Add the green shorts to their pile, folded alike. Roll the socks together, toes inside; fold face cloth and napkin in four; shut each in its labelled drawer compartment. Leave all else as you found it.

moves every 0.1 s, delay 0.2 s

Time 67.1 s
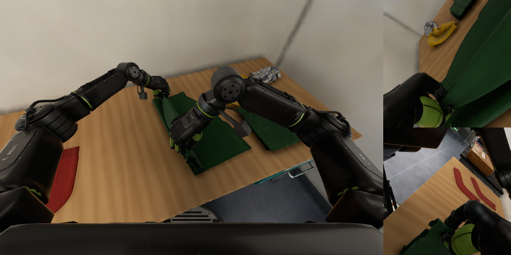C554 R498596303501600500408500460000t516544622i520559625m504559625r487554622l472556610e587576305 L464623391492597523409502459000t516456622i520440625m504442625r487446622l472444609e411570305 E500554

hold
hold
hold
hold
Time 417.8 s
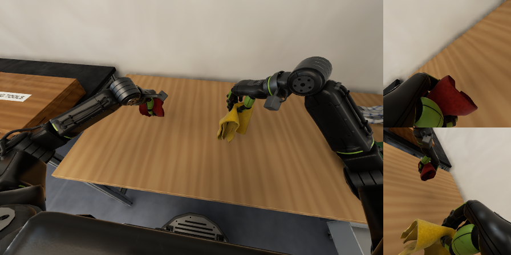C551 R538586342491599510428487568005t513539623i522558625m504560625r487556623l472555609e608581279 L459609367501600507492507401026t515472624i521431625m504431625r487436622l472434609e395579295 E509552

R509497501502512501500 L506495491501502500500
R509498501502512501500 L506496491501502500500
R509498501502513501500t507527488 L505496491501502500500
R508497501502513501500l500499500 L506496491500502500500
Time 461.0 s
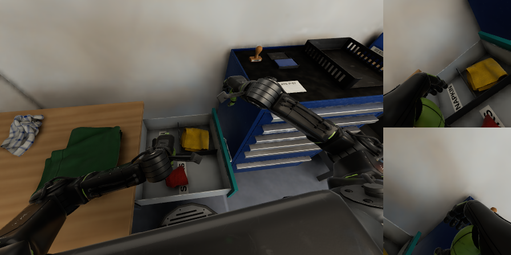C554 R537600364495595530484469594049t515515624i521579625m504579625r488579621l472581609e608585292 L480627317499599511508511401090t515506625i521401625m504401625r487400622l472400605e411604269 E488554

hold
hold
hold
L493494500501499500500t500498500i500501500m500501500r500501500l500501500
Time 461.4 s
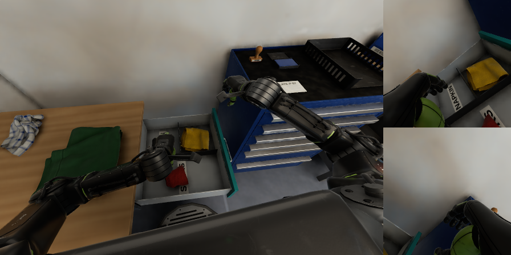C554 R537600364495595530484470594049t515515624i521579625m504579625r488579621l472581609e608585292 L480628317499599510508510401090t515506625i521401625m504401625r487400622l472400605e411604269 E488554

L485489501501497500500t500492501i500504501m500502500r500503500l500502501
L476484502502496500500t500495501i500502501
L471481502502495500500t500487501i500507501m500504500r500503500l500502501
L468480502502495501500t500499500i500499500m500501500
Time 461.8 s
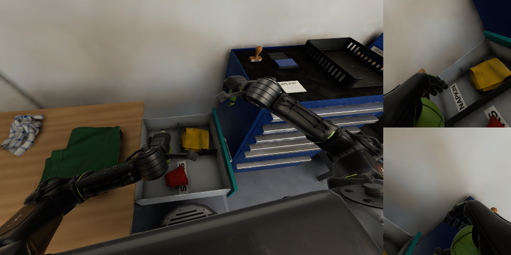C554 R537600364495595530484469594049t515515624i521579625m504579625r488579621l472581609e608585292 L476624318499599511511512401084t515501625i521403626m504402625r487402622l472402605e409603269 E488554

L467481502502495501500t500491500i500504500m500503500r500503500l500503501
L466483502503495501500t500505499i500499499m500503500e475485490
L465485501503495500500t500503499m500504500r500503500l500502501e474483487
L464486500502495500500i500500499
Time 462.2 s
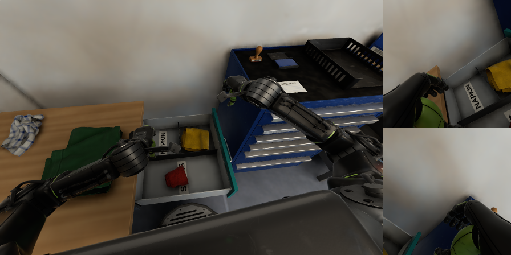C554 R537600364495595530484469594049t515515624i521579625m504579625r488579621l472581609e608585292 L462616319497599515518515403073t515494626i521406627m504405625r487405622l472405607e400599265 E488554

L464487500502495501500t500499499i500502499m500503500r500503500l500503501
L464489499502495501500i500503500
L464492499502495500500t500498500i500501500r500503500l500503501
L463494499501494500500t500487500i500507501m500505500
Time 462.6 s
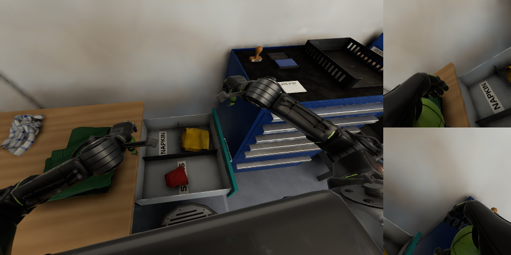C554 R537600364495595530484469594049t515515624i521579625m504579625r488579621l472581609e608585292 L448611320495598518525518405075t515498625i521407625m504408625r487408622l472407608e389592259 E488554

L462494499500493500500t500496500i500502500m500501500r500503500
L462495498500492500500t501488500i500506500m500503500e481478478
L463496498499492500500t500501500i500499500r500502500l500502501
L463496498499492500500t500504500i500501500
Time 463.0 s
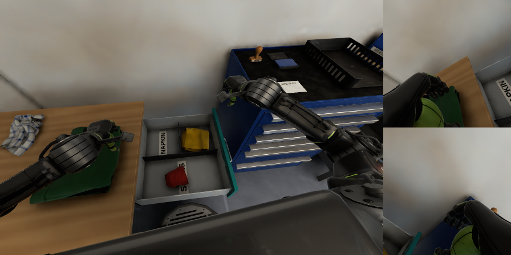C554 R537600364495595530484469594049t515515624i521579625m504579625r488579621l472581609e609585292 L432608320494598519533520408061t515489625i521412626m504412625r487411622l472409608e379584248 E488554

L463496497499492499500i500501500m500502500r500502500
L463496497499493499500
L462496497499493500500t500500499i500502500m500502500r500502500l500502500
L463497497499493500500t500495500i500501500
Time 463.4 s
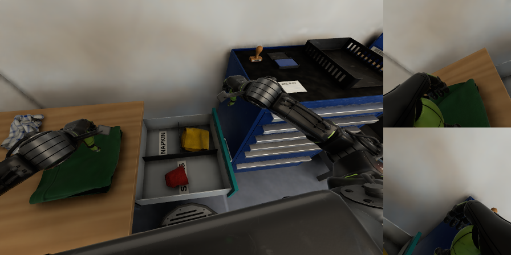C554 R537600364495595530484469594049t515515624i521579625m504579625r488579621l472581609e609585292 L413606319493598516546518413063t515491625i521414626m504414625r487413622l472411609e373574238 E488554

L463497497499492500500t500498500i500502500m500502500r500502500l500502500
L463497497499492500500t500493500i500503500m500503500
L463497497500493499500t500501500m500502500r500502500l500501500
L463498497500493499500t500496500i500501500
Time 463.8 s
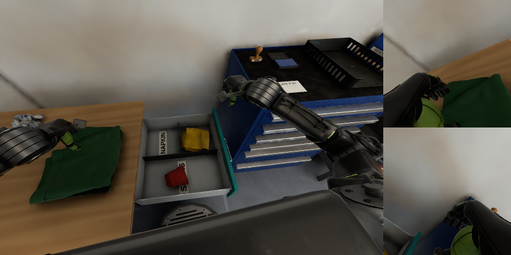C554 R537600364495595530484469594049t515515624i521579625m504579625r488579621l472581609e609585292 L398606318491599514554516417058t515489624i521415626m504416625r488415622l472414609e369565229 E488554

L463498497499493500500t500501500r500502500l500502500
L463499497499492500500t500501500i500501500m500501500
L463499498499492500500t499500500i500500499r500502500
L463499498499492499500t500501500i500502500
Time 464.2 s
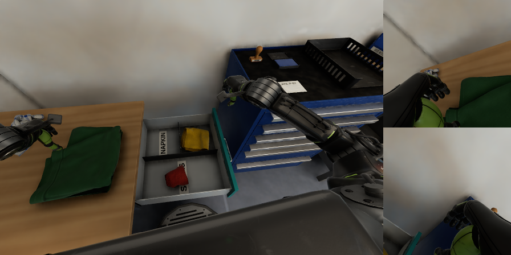C554 R537600364495595530484469594049t515515624i521579625m504579625r488579621l472581609e609585292 L379605317491599511564514424054t515486624i521417626m504417625r488417622l472416610e368557223 E488554

L463500497499492499500t500499500i501500500l500501500
L463502497500492500500t500495500i500502500m500502500r500501500
L464505497500491499500t501500500i500501500m500501500r500501500l500502500
L464506497499491499500t500494500i500504500m500502500r500501500
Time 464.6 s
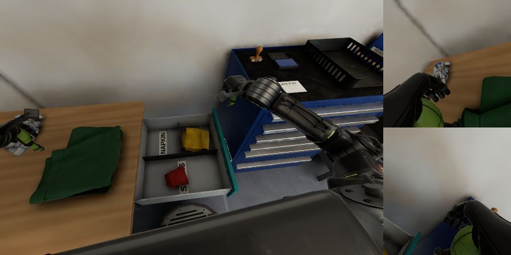C554 R537600364495595530484469594049t515515624i521579625m504579625r488579621l472581609e609585292 L363606316492599508573512433054t515487624i521419626m504418625r488419622l472417610e368553220 E488554

L465507498499492499500t500501500i500501500m500501500r500502500
L465508498499492500500t500496500i500502500m500502500
L465510498499491500500t500501500m500501500l500501500
L465510498500491499500m500502500
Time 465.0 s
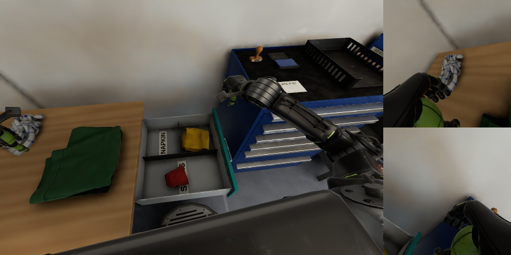C554 R537600364495595530484469594049t515515624i521579625m504579625r488579621l472581609e609585292 L348609316493600506581510441047t515483624i521421625m504420625r488420622l472418610e368554221 E488554

L465511498500492499500t499500500m500501500r500501500l500502500e501508509
L466512498499492500500t500501500i500501500m500501500
L467512498499492500500t500499500r500502500
L470511498499493500500i500501500m500501500
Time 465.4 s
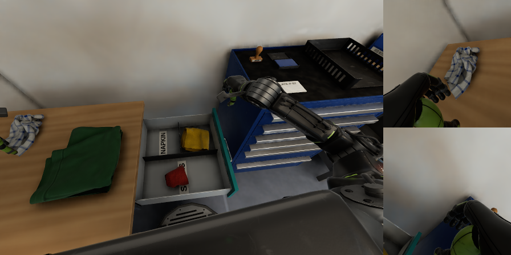C554 R537600364495595530484469594049t515515624i521579625m504579625r488579621l472581609e609585292 L330615315494600504588507454046t515483624i521422625m504422625r488421622l472420610e368559225 E488554

L474509498500494500500
L481507498500495500500i500501500m500501500
L488504499500496500500
L494501499
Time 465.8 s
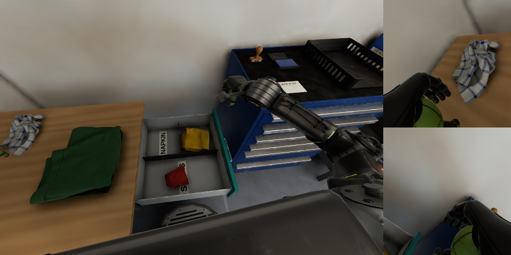C554 R537600364495595530484470594049t515515624i521579625m504579625r488579621l472581609e609585292 L317621314496600502593505463045t515483624i521423625m504423625r488423622l472421610e369564231 E488554

hold
hold
hold
hold
hold
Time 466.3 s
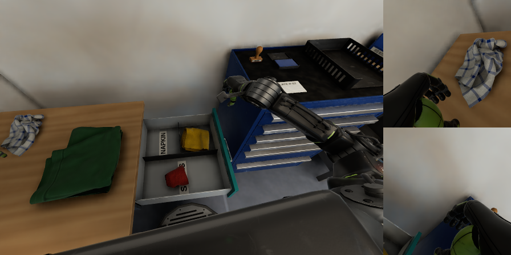C554 R537600364495595530484469594049t515515624i521579625m504579625r488579621l472581609e609585292 L315622314496600502594505465044t515483624i521424625m504423625r488423622l472421610e370566233 E488554

L502498500
L503497500
hold
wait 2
E508499
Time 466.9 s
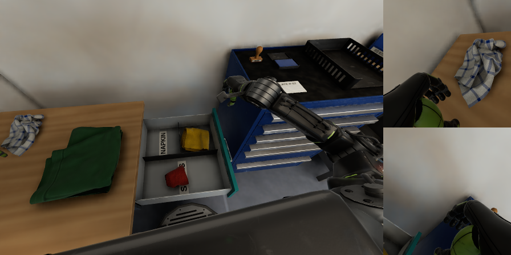C554 R537600364495595530484469594049t515515624i521579625m504579625r488579621l472581609e609585292 L315621314495600502594505465044t515483624i521424625m504423625r488423622l472421610e370566233 E488554

E530495
E562490
E595485
E621481
E633479
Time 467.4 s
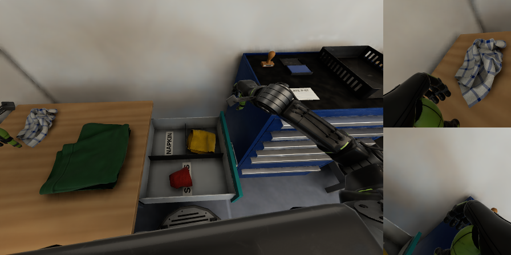C553 R551600359498595530494469595049t515515624i521579625m504579625r488579621l472581609e615585279 L325622334496600503589505455044t515483624i521424625m504423625r488423622l472421610e371566247 E495553

E631480
E614482
E584487
hold
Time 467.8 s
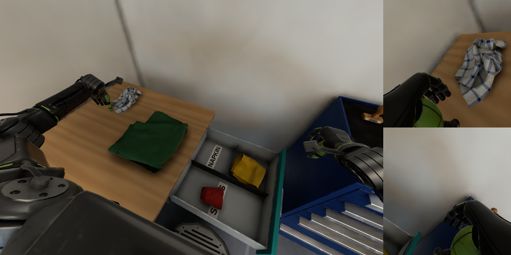C548 R609602313514595527544469584049t515515624i521579625m504579625r488579621l472581609e622587212 L403623409498600504553505415044t515483624i521424625m504423625r488423622l472421610e397568311 E526548

hold
hold
hold
hold
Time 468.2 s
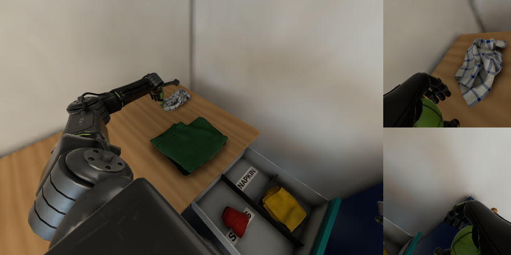C546 R628603278521595522566469568049t515515624i521579625m504579625r488579621l472581609e611587178 L457624429499600505527505404044t515483624i521424625m504423625r488423622l472421610e423569337 E543546

hold
hold
L501501502500499500500t500499500i500501500m500501500r500501500l500501500
L502505505500498500500r500503500l500503500
L503508509500497500500t500493499i500504499m500502499
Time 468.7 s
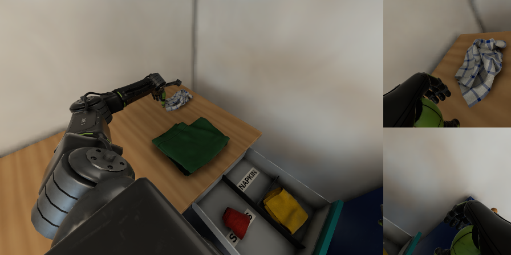C546 R628603278522595522567469568049t515515624i521579625m504579625r488579621l472581609e611587177 L458624429499600505526505404044t515483624i521424625m504423625r488423622l472421610e424569337 E543546

L504511512500497500500t500496500i500504500m500504500r500503500l500503500
L504512513500496500500t501492499i500505500m500503500
L504513512500495500500t500499500i500502500m500503500r500502500l500503500
L503515509500496501500t500494499i500503499
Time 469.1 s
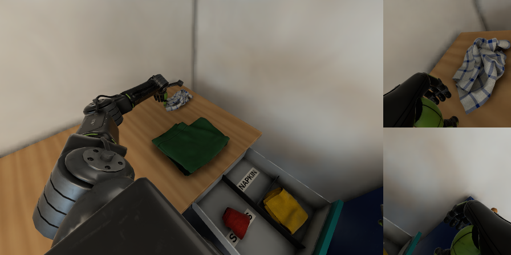C546 R628603278522595521567469568049t515515624i521579625m504579625r488579621l472581609e611587177 L460629434499600504531504405036t515478624i521427625m504426625r488426622l472424610e430573340 E543546

L502516506501497501500t500502501i500499500
L501515505
L500513503t500504501i500499501
L501509501
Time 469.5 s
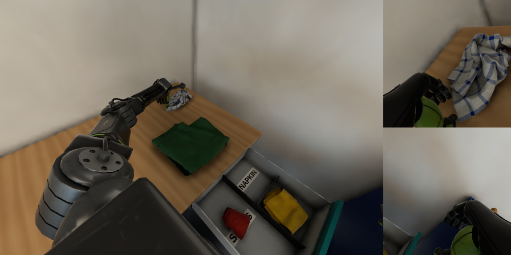C546 R628603277522595522567469568049t515515624i521579625m504579625r488579621l472581609e611587177 L461636438498600504536504407031t515475624i521429625m504428625r488428622l472426610e440577342 E543546

L501506500
hold
hold
L500498498
